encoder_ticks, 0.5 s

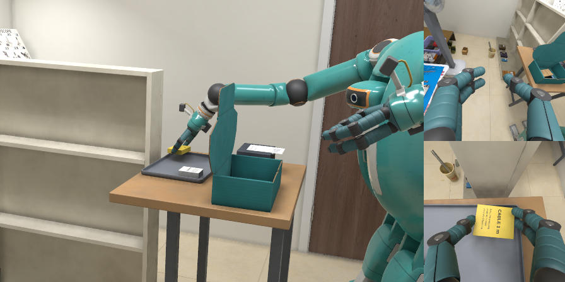R joints 60 40 -43 69 33 -70 137, 677 -289 49, 54 -18 -82, -21 -97 7, 62, tips 0 -40 146, 12 38 147, -12 41 147. L joints -16 52 63 115 -80 80 -108, 323 529 291, 81 -32 -50, -28 -95 15, 32, tips 0 25 146, 12 -24 147, -12 -24 147. Torso joints 482. Base. Camera 486 1292 447, 5 -97 -23, -100 -6 5
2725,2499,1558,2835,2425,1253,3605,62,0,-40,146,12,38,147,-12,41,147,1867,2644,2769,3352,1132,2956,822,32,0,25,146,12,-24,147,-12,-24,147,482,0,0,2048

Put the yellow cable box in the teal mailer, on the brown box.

2726,2528,1575,2889,2451,1219,3583,47,0,-31,145,12,31,146,-12,31,146,1866,2644,2770,3352,1132,2956,822,32,0,25,146,12,-23,147,-12,-23,147,482,0,0,2048
